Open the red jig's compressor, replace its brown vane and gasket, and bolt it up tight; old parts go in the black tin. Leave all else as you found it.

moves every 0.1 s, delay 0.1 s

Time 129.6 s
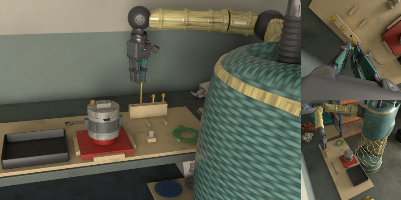C523 R489624589500600500431500427012e610568589

R501500500
R503501500
R504501500e506504500
R505502500e506504500
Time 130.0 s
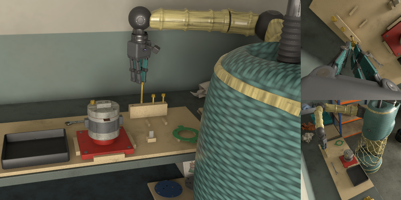C523 R490624589500600500431500427012e611568589

R503503501e505503500
R501503500e503502500
R500504499e500504501
R500504499e499503501
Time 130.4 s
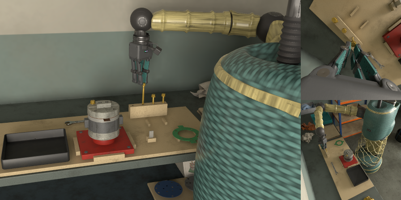C523 R491626589500600500431500427012e612570589

R500503499e500501500
hold
hold
R499499500
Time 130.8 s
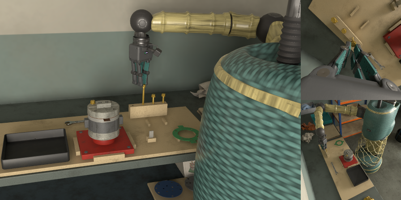C523 R491627589500600500431500427012e613571589

hold
R500505499
R500511499
R500517499
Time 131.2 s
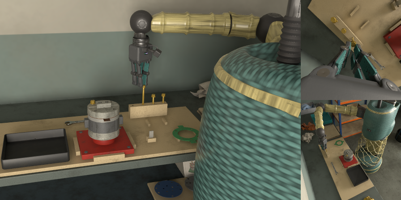C523 R491628589500600500431500427012e612571589

R500519500
R500518500
R500515499
R500510499
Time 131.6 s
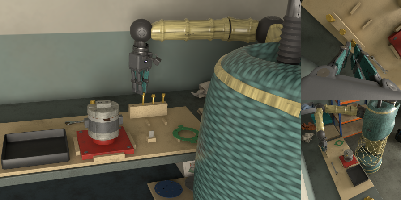C523 R491636590500600499431500427012e612574589

hold
hold
R500499499500500500510
R500499499500500500507
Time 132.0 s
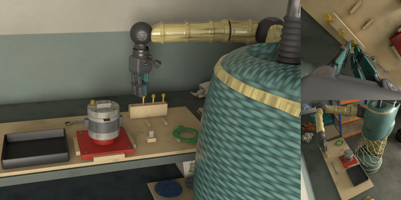C523 R491638589500600500431500427012e612575590

hold
hold
hold
R499497499
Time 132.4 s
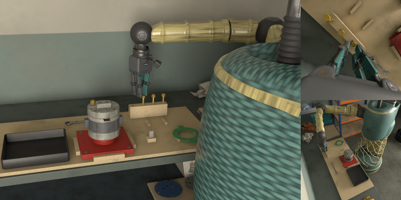C523 R491638589500600499431500427019e613575590

R499492499
R499482498
R498471497
R493463490500501500500
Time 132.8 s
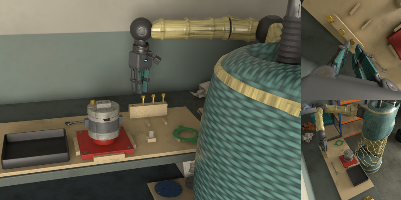C523 R491632589500600499431500427019e612573589

R486458480500502500500e486485499
R479463470500512500500
R472472462500526500500
R469483456500532499500
